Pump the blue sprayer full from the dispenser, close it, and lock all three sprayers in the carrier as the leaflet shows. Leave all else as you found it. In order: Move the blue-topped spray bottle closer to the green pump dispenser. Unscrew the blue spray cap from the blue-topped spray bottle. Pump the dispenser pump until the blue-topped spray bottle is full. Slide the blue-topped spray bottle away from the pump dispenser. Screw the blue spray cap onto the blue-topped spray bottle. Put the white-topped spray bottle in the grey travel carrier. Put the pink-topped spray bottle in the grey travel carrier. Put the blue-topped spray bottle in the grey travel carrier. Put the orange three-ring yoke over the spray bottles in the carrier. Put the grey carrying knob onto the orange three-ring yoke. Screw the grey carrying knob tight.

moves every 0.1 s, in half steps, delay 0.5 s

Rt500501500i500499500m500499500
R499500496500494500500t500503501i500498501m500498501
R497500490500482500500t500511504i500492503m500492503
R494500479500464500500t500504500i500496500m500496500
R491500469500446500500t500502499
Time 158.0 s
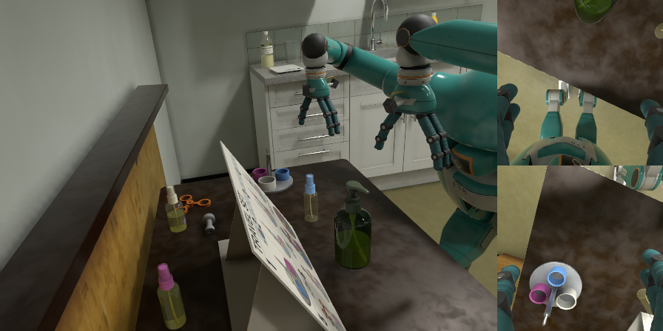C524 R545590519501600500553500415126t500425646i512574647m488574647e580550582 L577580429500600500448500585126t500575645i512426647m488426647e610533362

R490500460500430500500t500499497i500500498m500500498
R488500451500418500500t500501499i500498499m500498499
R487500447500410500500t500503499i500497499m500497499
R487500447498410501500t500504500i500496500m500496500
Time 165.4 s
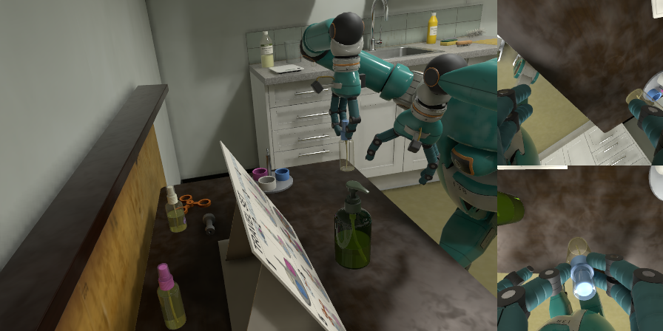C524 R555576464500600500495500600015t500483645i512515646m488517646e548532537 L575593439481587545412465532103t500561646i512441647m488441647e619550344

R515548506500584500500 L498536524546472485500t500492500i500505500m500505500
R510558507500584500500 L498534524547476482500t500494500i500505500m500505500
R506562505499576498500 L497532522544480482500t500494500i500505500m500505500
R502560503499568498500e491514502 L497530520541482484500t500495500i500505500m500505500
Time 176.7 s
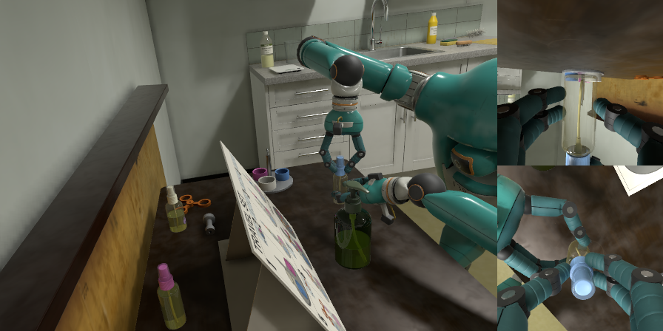C524 R549599460493600497408495538018t500481645i512514646m488518647e545537535 L549615459447534577418500443028t500523644i512477646m488477646e621605351

Rm500501500
R500500500500510500500t500501500
R499500498498550501500
R499500498498590504500
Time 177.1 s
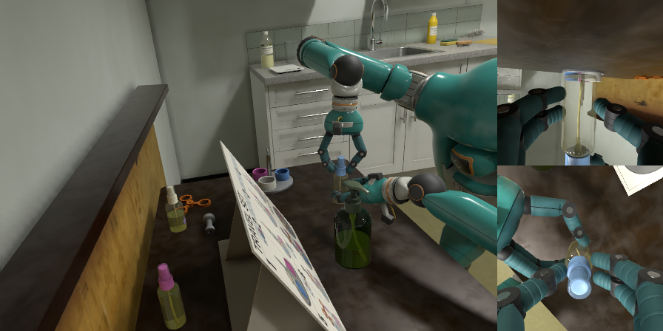C524 R549599460493600497408495538030t500475646i512522646m488523647e545537535 L549615459447534577418500443028t500523644i512477646m488477646e621605351

R500500497498608504500
R499502498497610502500e500490480
R497502500497610502500
R497502500495612504500
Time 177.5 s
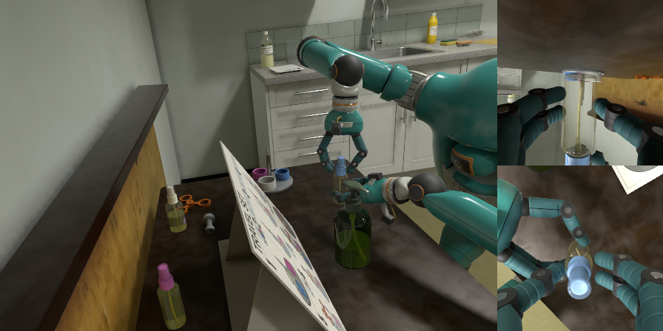C524 R548599460493600498415495552032t500475646i512523647m488524647e545536535 L549615459447534577418500443028t500523644i512477646m488477646e621605351

R497500500495610504500e500492487
R497500500494610502500
R497502500494610502500
R498500501494612502500e500496497
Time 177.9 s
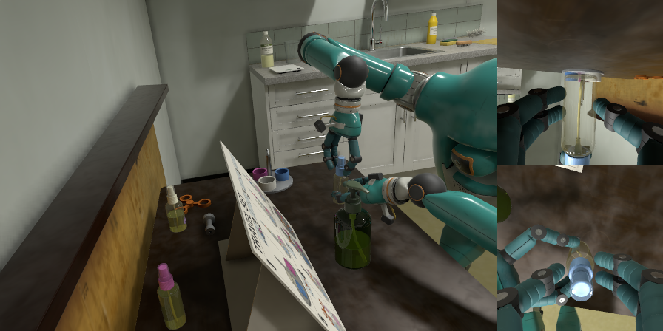C524 R548600460491599504479494598032t500475646i512523647m488524647e545534530 L549615459447534577418500443028t500523644i512477646m488477646e621605351

R500500503494610502500
R498502504491612502500
R498500501491610502500e504500512
R500500503491610502500
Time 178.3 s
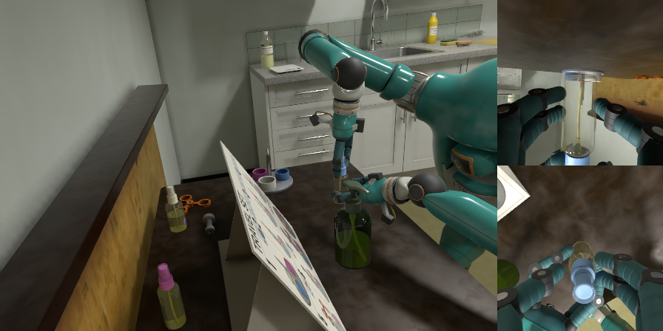C524 R548600460493599508557497582032t500475646i512523647m488524647e546531528 L549615459447534577418500443028t500523644i512477646m488477646e621605351

R500502503490612500500
R501500502492598499500 L500498500
R501500502494560499500
R500500500498522501500
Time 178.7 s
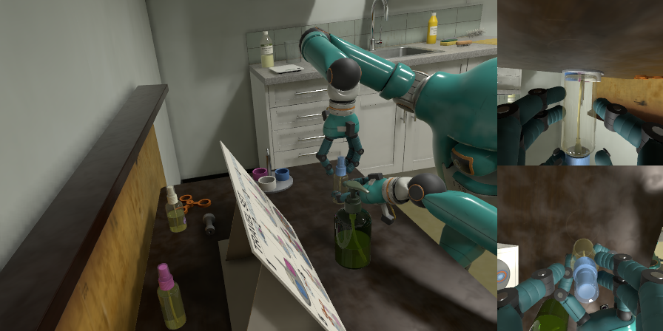C524 R548600460498600506599501514032t500475646i512523647m488524647e546531530 L549615459447534577418500443028t500523644i512477646m488477646e621605351

R500500500
hold
Rt500502500i500499500m500499500
R503500500501500502500t500501500e496504498
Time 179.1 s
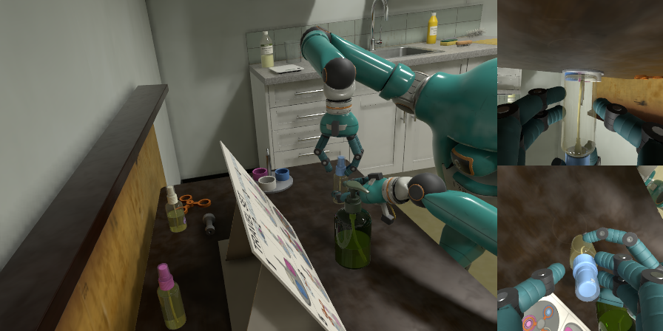C524 R548600460501600502586500450032t500475646i512523647m488524647e547530533 L549615459447534577418500443028t500523644i512477646m488477646e621605351

R507500500502500503500t500505500i500495500m500495500 Lm500527489
Rt500505500i500495500m500490500
Rt500505500i500495500m500495500
Rt500505500i500495500m500495500
Rt500501500i500495500m500499500
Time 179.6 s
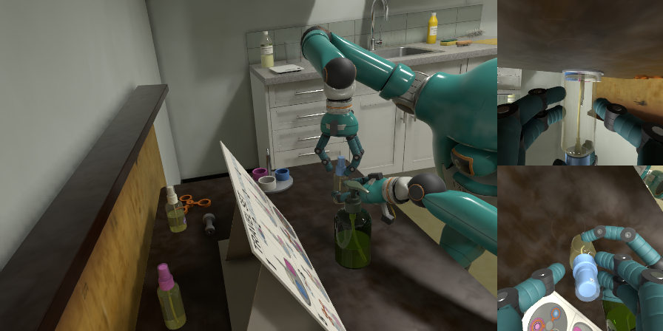C524 R548600460500600502586501448031t500476646i512523647m488524647e547530533 L549615459447534577418500443028t500523644i512477646m488477646e621605351

Rt500506498i500496499m500494498
Rt500516493i500489495m500486494
Rt500522489i500485493m500482492
R500500500500490500500t500520491i500486494m500483494
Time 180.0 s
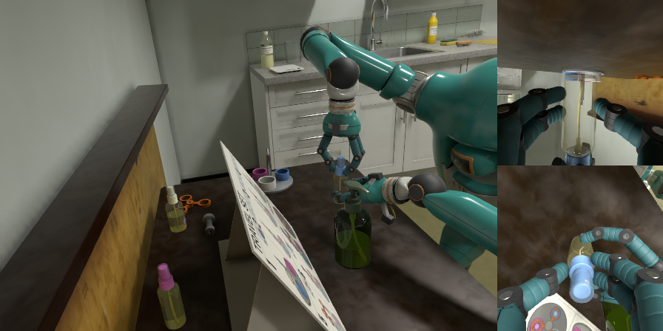C524 R549600460499600503586502448020t500480646i512518647m488518647e547530532 L549615459447534577418500443028t500523644i512477646m488477646e621605351

R500498500502454499500t500520491i500486494m500483494
R500498500503416498500t500521490i500484493m500482493
R500498500502398496500t500522489i500483493m500482492e494512499
R498498501500398497500t500525488i500481492m500480492 Lt500471487m500528488
R497498500502398499500t500527486i500479491m500478490
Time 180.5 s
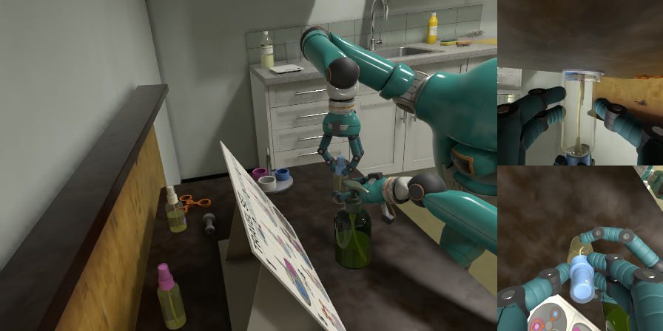C524 R549600460499600503587502451015t500483645i512515646m488516646e547530532 L549615459447534577418500443028t500523644i512477646m488477646e621605351

R499498498502394499500t500528485i500478490m500476489
R499498498503396498500t500523489i500483493m500480492e494510499
R500498500503396498500t500519491i500486494m500483493
R500500500500398497500t500520491i500485494m500482493
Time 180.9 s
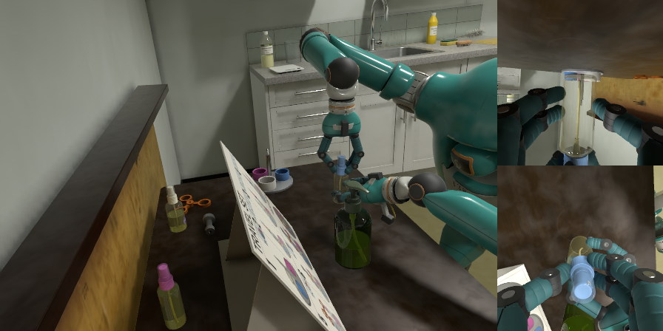C524 R549600460500600503599500516015t500483645i512515646m488515646e546532532 L549615459446534577418500443028t500522644i512477646m488476647e621606351

R499498498500398497500t500519491i500486494m500483493
R499498498502396499500e494510499
R500498500502396499500
R500500500503398498500
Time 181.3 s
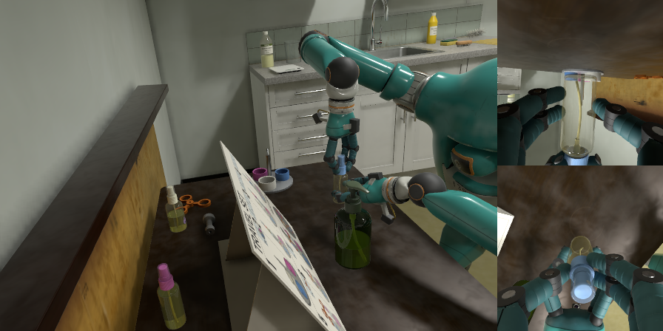C524 R548600460499600503559498580015t500484645i512515646m488516646e545534532 L549615459447534577418500443028t500522644i512477646m488477647e621605351

R500498500503396498500
R502498499502396496500e496508501
R500498500500396497500t500521491i500485494m500482493
R500500500500396497500t500519491i500486494m500483493
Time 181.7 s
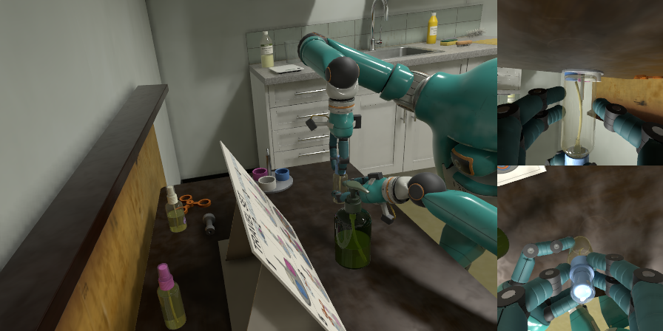C524 R548600460499600503487497599015t500483645i512515646m488516646e545535532 L549615459447534577418500443028t500522644i512477646m488477647e621605351

R500498500500396497500t500519492e496512501
R500498500503398498500t500521490i500485494m500482492
R500498500503398498500t500524488i500482492m500480491
R499498498500396497500t500527486i500480491m500478489
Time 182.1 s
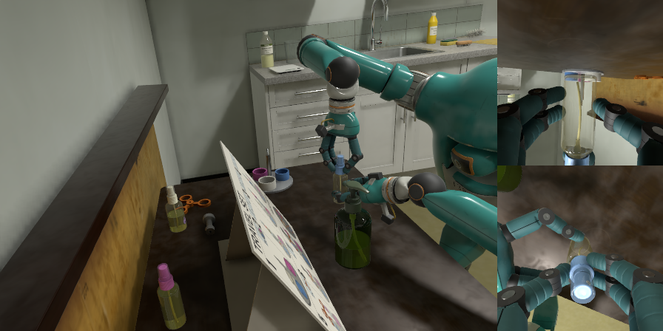C524 R549600460499600503422498562015t500483645i512515646m488516646e544536532 L549615459447534577418500443028t500522644i512477646m488477647e621605351

R500498500500396497500m500478490e497508502
R500500500500396497500
R500500500503398498500
R500498500503396498500e497506500
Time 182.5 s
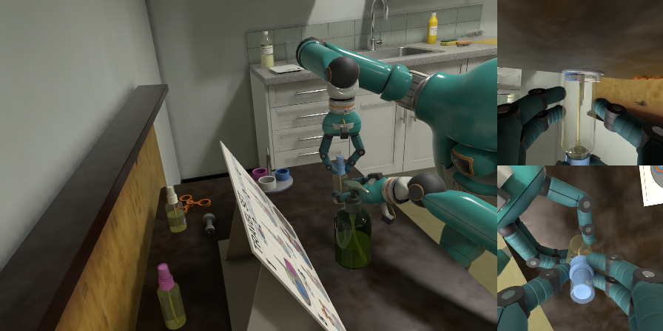C524 R549599460499600503400500490015t500483645i512515646m488515646e543538532 L549615459447534577418500443028t500522644i512477646m488477647e621605351

R500498500500406497500t500519492i500486495m500484494
R500498500500444497500t500506498i500496499m500495499
R500498500500480500500t500499500i500501500m500501500
Rt500498500i500502500m500502500
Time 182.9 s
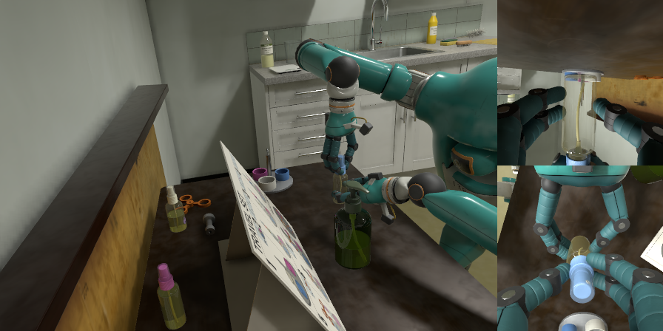C524 R549599460499600503435502424014t500483645i512514646m488515646e543539532 L549615459447534577418500443028t500523644i512477646m488477647e621605351

Rt500497499i500503499m500503499
Rt500496500i500505500m500505500
Rt500494500i500507500m500506500
Rt500496500
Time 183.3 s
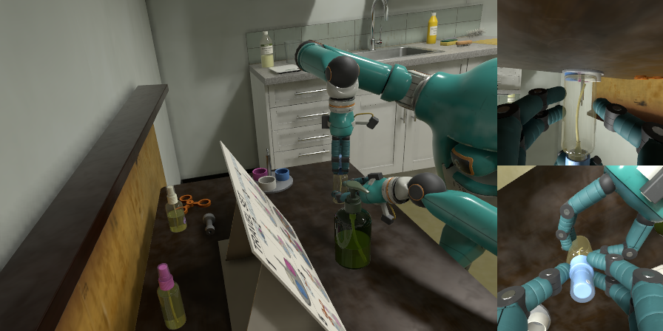C524 R549599460499600503474503403017t500482645i512515646m488516647e543539532 L549615459447534577418500443028t500523644i512478646m488477647e621605351

Rt500498500
Rm500502500 Lt500471487m500528487
R500500500500510500500
R500500500500546500500
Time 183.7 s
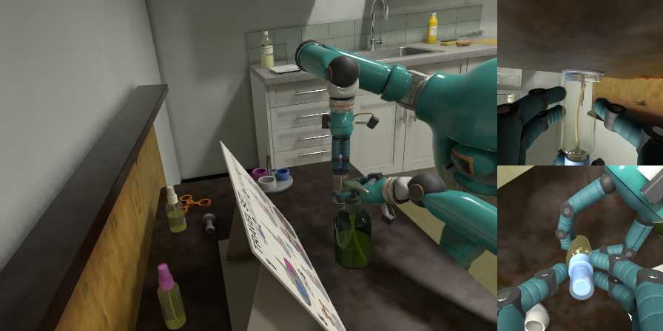C524 R549599460499600503474502403026t500477645i512520646m488520646e543539532 L549615459447534577418500443028t500522644i512478646m488477647e621605351

R500500500498582501500e500500497
R500500500498600504500
R500500500498602504500
R499500498498604501500
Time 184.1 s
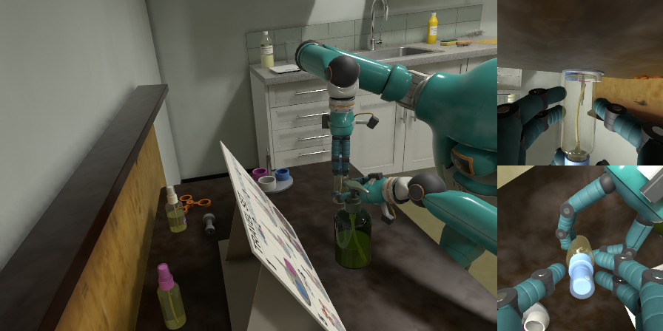C524 R549599460499600503471503404031t500475645i512524646m488524647e543539532 L549615459447534577418500443028t500523644i512478646m488477647e621605351

R499502498498604501500e500498500
R500500500500602503500
R500500500498604504500
R499500498498606504500e503494500
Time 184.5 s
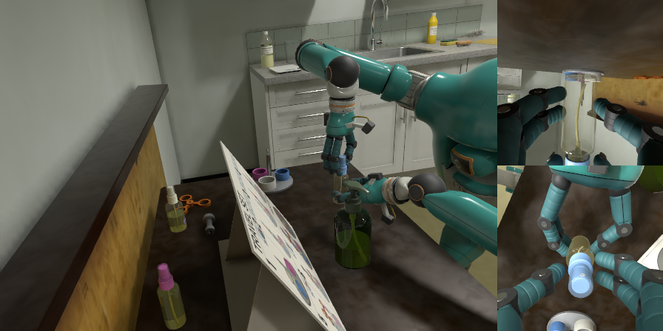C524 R549599460499600503418501443032t500475645i512524646m488524647e543538532 L549615459447534577418500443028t500523644i512478646m488478646e621605351

R500500500497604502500
R498500501498602501500
R498498501498602501500e503494500
R500500500498604504500
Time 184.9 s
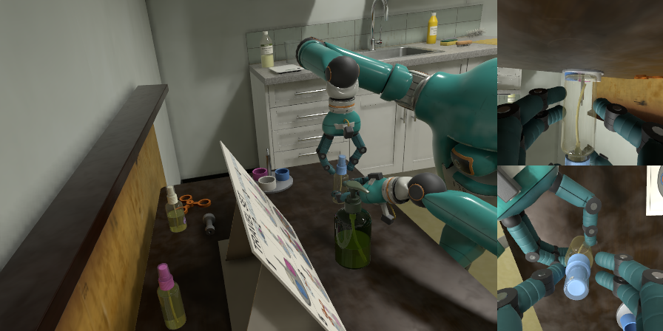C524 R549599460499600503401499517032t500475645i512524646m488524647e544537532 L549615459447534577418500443028t500523644i512478646m488478646e621605351

R498500501498604504500
R500500500500602503500e501496502
R500500500498604501500
R500500500497604502500
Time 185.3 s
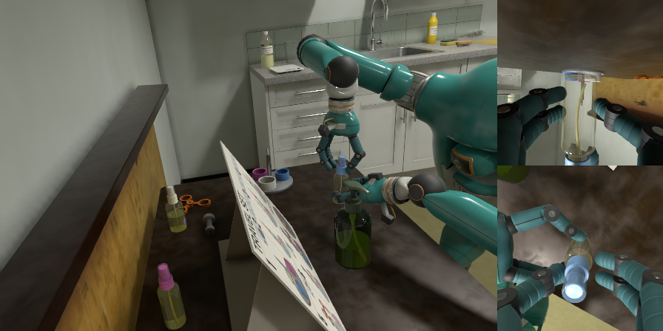C524 R548599460500600503441498581032t500475645i512524646m488524647e544536532 L549615459447534577418500443028t500523644i512478646m488478646e621605351

R498500501498604504500e504494502
R501500502500604503500
R501500502498602501500
R500500500497604502500e503494500
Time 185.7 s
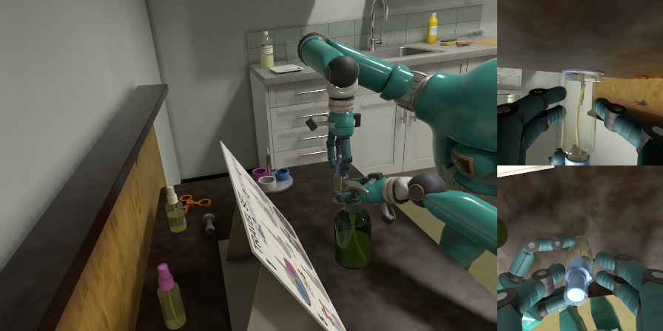C524 R548599460500600503514497599032t500475645i512524646m488524647e545534532 L549615459447534577418500443028t500523644i512478646m488478646e621605351

R500500500498604504500
R501500502500602503500
R501500502498604501500e504494502
R500500500497604502500
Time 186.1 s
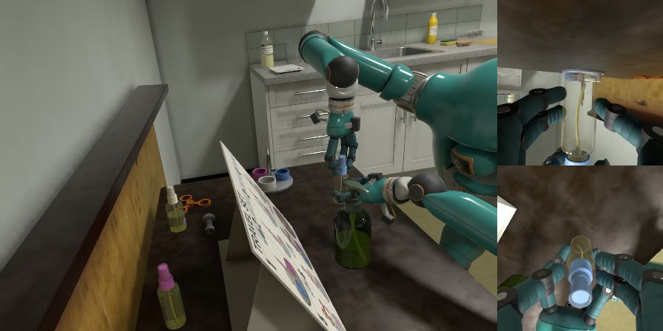C524 R548599460499600503579499562032t500475645i512524646m488524647e546532532 L549615459447534577418500443028t500523644i512478646m488478646e621605351

R500500500498594501500
R502500499498556501500
R500500500500520500500
hold
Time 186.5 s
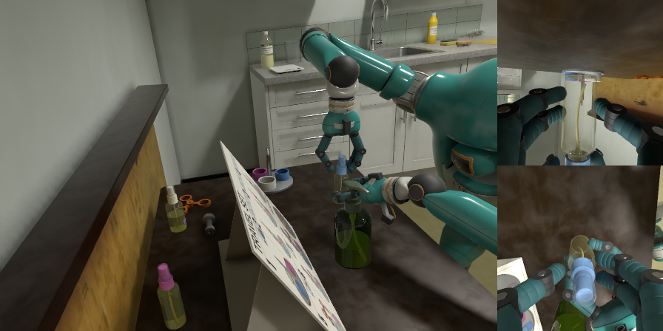C524 R549599460499600503599501489032t500475645i512524646m488524647e547531532 L549615459447534577418500443028t500523644i512478646m488478646e621605351

hold
R503500498505500504500m500499500
R504498495510500507500t500505499i500496499m500496499e496494475
Rt500502500i500498500m500497500
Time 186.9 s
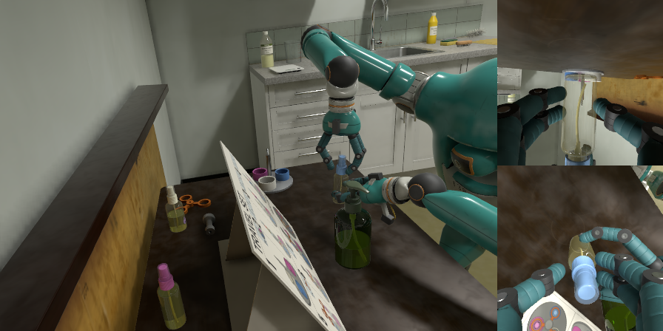C524 R549599460500600503585502447032t500475645i512524646m488524647e548530532 L549615459447534577418500443028t500523644i512478646m488478646e621605351

Rt500510500i500490500m500490500
Rt500509497i500493498m500492498
Rt500501500i500499500m500498500
Rt500501500i500499500m500498499
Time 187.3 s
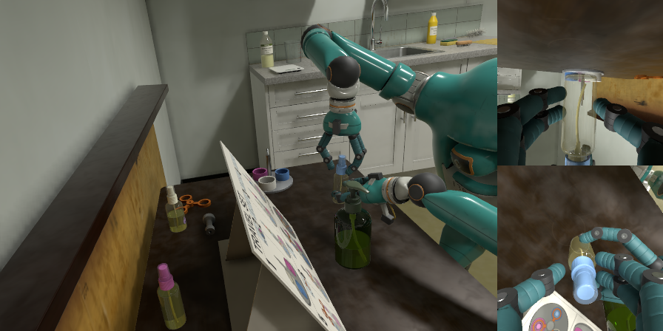C524 R549599460497600507585506447030t500476645i512523646m488523646e547529529 L549615459447534577418500443028t500523644i512478646m488478646e621605351

Rt500514495i500490497m500488496
Rt500526488i500480493m500479492
R500500500500492500500t500527487i500480492m500478491
R500500500503454498500t500526487i500480492m500478491
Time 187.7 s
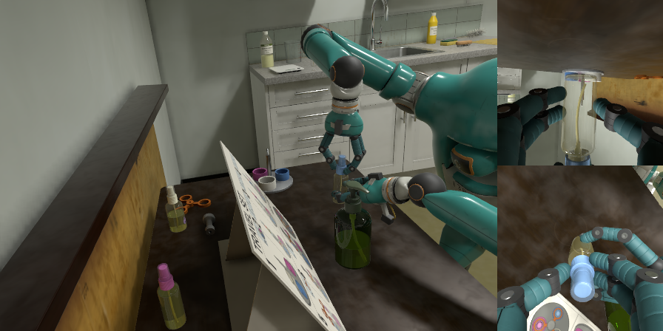C524 R549599460497600507585507447020t500481644i512518646m488518646e547529529 L549615459447534577418500443028t500523644i512478646m488478646e621605351

R500500500505414494500t500525486m500477490
R499500498504396492500e494510502
R499500498504392492500t500527486i500480491m500476490
R499500498505392494500t500528484i500478490m500474489
R499498498505392494500e493512498
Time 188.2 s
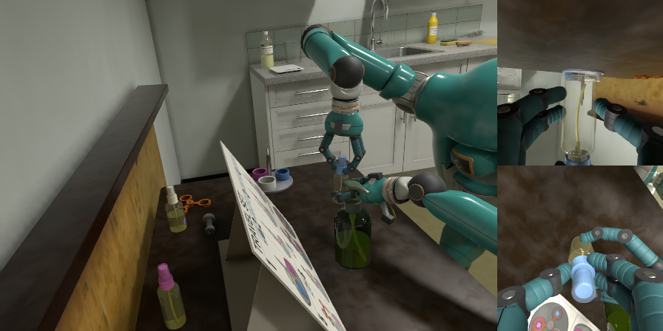C524 R549599460496600507588507453014t500485644i512515645m488517646e547529529 L549615459447534577418500443028t500523644i512478646m488478646e621605351

R499498498505390494500m500474488
R500500500504392492500
R502498499506392491500e494510499
R502498499507390492500
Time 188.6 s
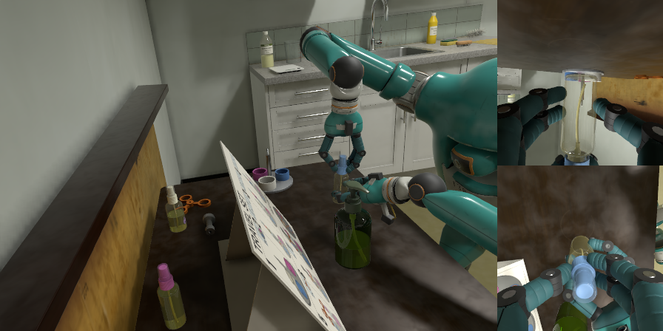C524 R549599460497600507596501527014t500485644i512515645m488517646e546530529 L549615459447534577418500443028t500523644i512478646m488477646e621605351

R502500499505390494500
R502500499504390492500e496508501
R502498499504390492500
R500498500504390492500
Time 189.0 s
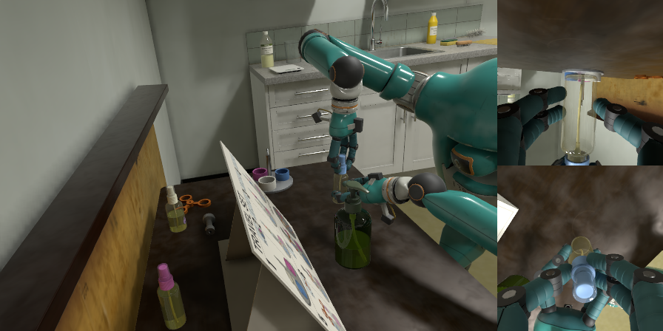C524 R549599459497600507547495588014t500485644i512515645m488517646e545533528 L549615459447534577418500443028t500523644i512478646m488477647e621605351

R502498499504392492500e496510501
R502498499505392494500
R501500502505390494500
R501498502504390492500e496510501
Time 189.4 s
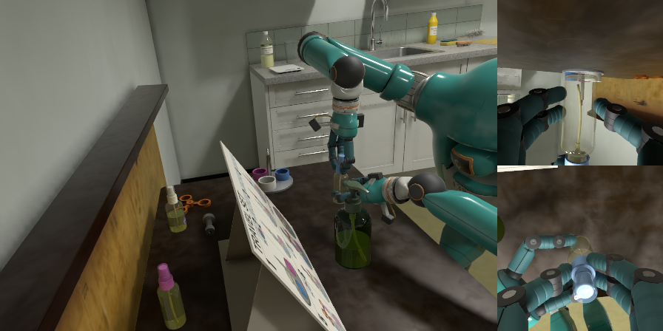C524 R549599459497600508468492594014t500485644i512515645m488517646e544534528 L549615459447534577418500443028t500523644i512478646m488478647e621605351

R501498502506390491500
R500498500504392492500
R500498500504392492500e496512501
R501498502504392492500
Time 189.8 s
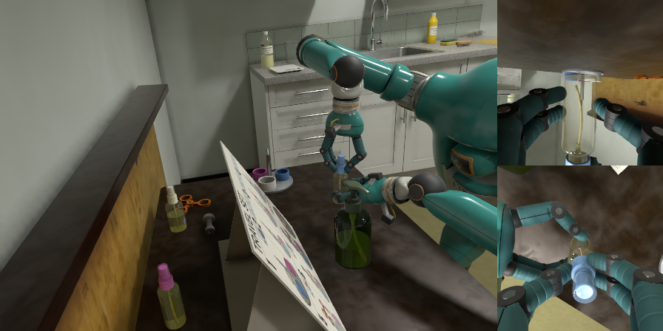C524 R549599459496600508410493542014t500485644i512515645m488517646e543536528 L549615459447534577418500443028t500523644i512478646m488478646e621605351

R501498502504392492500
R500498500505398494500
R500496500505436496500
R500494500502476499500
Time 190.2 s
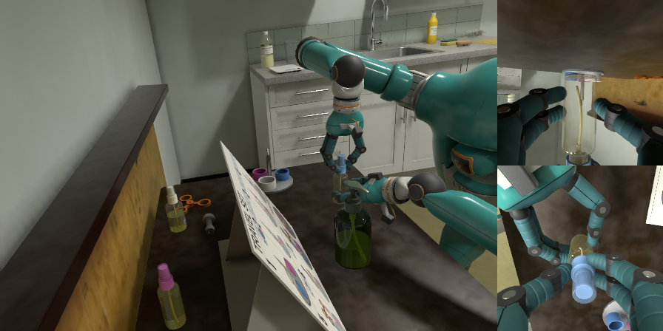C524 R549598459497600507407499463014t500485644i512515645m488517646e542538529 L549615459447534577418500443028t500523644i512478646m488478646e621605351

hold
R500498500
hold
hold
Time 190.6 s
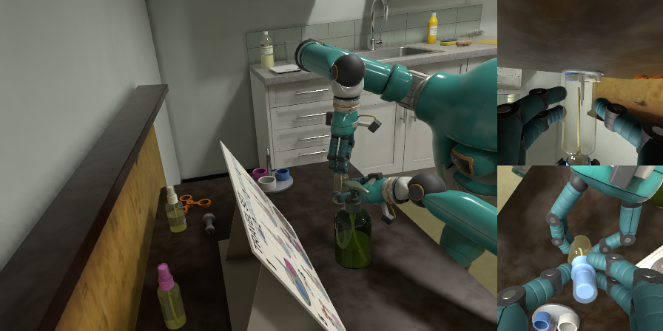C524 R550598459496600507457505410014t500485644i512515645m488517646e542538529 L549615459447534577418500443028t500523645i512478646m488478646e621605351

R498494501 L497500502
R495486504498500501500e500504507 L495502504
R490474507497500502500 L492502509
R489462511497500502500 L487504513
R484448512 L481504517
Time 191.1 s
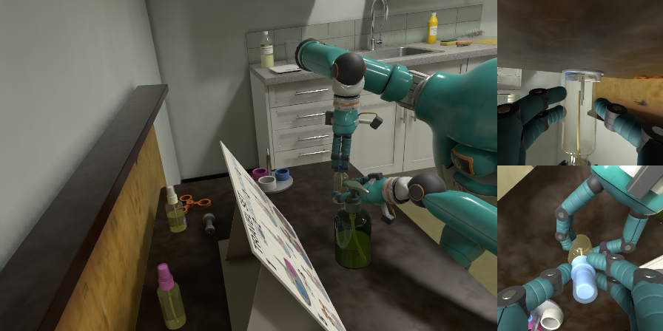C524 R550597459496600507461505408014t500485644i512515645m488517646e542538529 L549615459447534577418500443028t500523644i512478646m488478646e621605351

R483438513497500500500 L476506518
R483438511 L477504520
R486446508 L482504516t500471488m500528487e484494515
R491456502497502500500 L492502506499498498500
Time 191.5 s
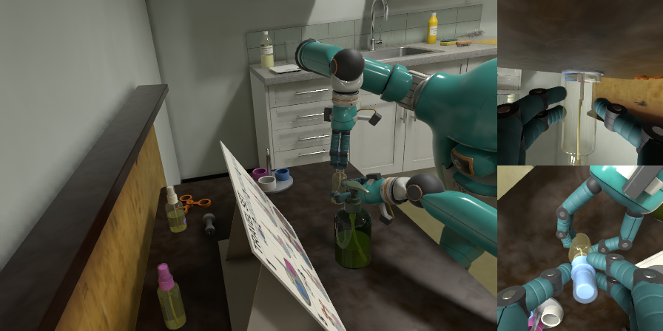C524 R548593460495600506461504408014t500485644i512515645m488517646e543538531 L547615460447534577418500443028t500523644i512478646m488478646e619606353

R497466492493506498500 L504500492496496498500
R506476478486512495500e499502498 L523498475495494496500
R514480462477518493500 L538494458492492496500
R518482448469524489500 L550490444488490494500i500523490m500526488e539490455
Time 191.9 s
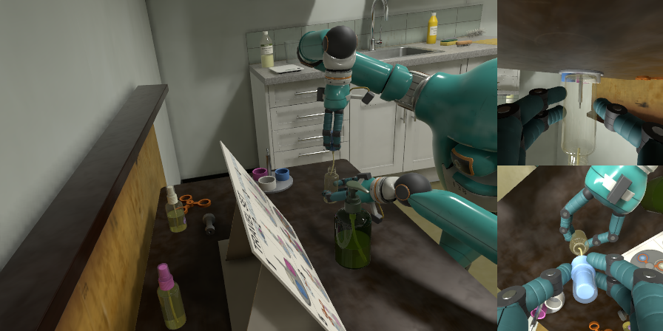C524 R544581463495600504461502408014t500485644i512515645m488517646e545535533 L543616464447534578417500444028t500523645i512478646m488478646e615606357

R521480441462528486500 L557488433486490491500e543476447
R521484441459528486500 L554488429486488491500e545472448
R519488440457528483500 L550490427484488492500e544466449
R519490440457526480500 L542488427484488492500e542460453
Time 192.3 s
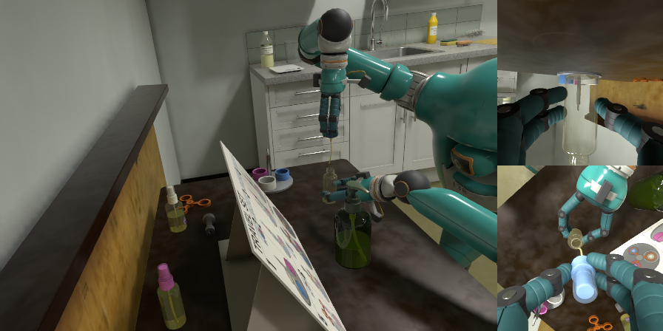C524 R545574460498600496455496411014t500485644i512515645m488517646e545535533 L545616461445538575419500441028t500524645i512479646m488479646e619606354

R517494439456526478500 L537490426484488492500e542456456
R515498441457524477500t500527485i500478489 L528490425484488492500e541452458
R513502442458522474500 L521490426482488493500e539450462
R512506440458522474500 L516490425482488493500e538450468
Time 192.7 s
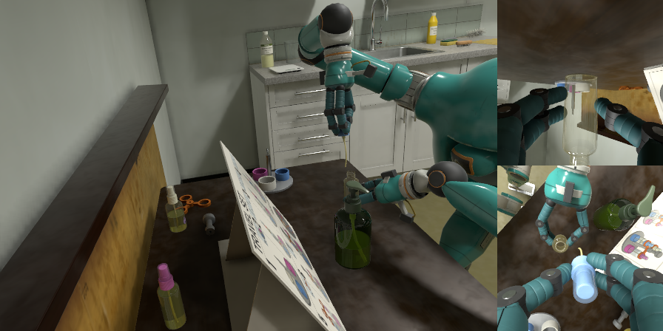C524 R549570447504595469437478425014t500485644i512515645m488517646e546535536 L557614446441548565425497434028t500524645i512479646m488479646e629601343

R509510440458522472500 L510490424484488495500e539452472
R508514441458518469500 L502490423484488495500e536454478
R508518441458516469500 L494492424482486493500e531456478
R507522444460514468500 L488492426484488495500
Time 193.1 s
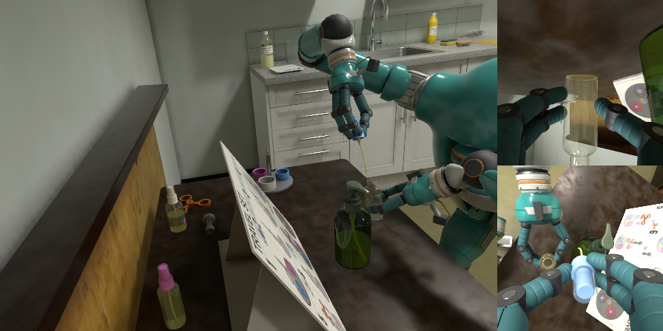C524 R553568433510580441420471447014t500485644i512515645m488517646e546539540 L564613430439559553431493428028t500524645i512479646m488479646e638591334

R507524444460510465500e486514478 L483492425482488496500
R504524449464508470500e484512469 L480492432485490497500
R503522458469508473500 L479494440486490495500
R502516470478504481500 L484498457489494499500
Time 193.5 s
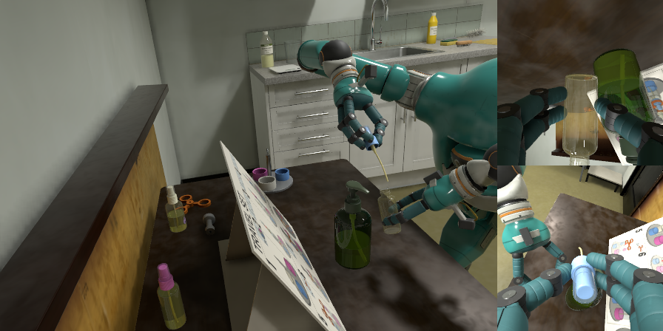C524 R555570419514556418408477468014t500485644i512515645m488517646e545543541 L566611413437567540437486423028t500524645i512479646m488479646e646581329

R501508482486502488500 L491498474493496500500
R500504490492502493500 L495498486
hold
R500500500 L500500500
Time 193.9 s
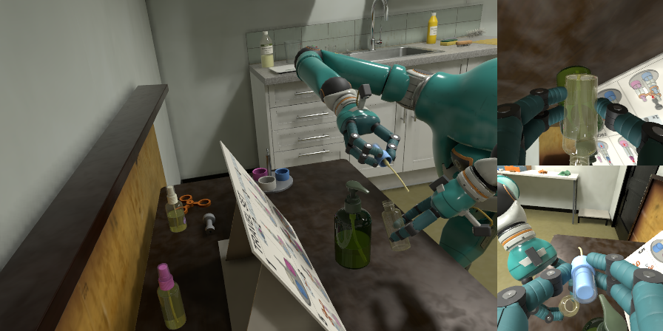C524 R557574407517528405402493480014t500485644i512515645m488517646e541545535 L562609397436573526443479420028t500524645i512479646m488479646e649575327

hold
hold
hold
R498504501 L497500502499500498500
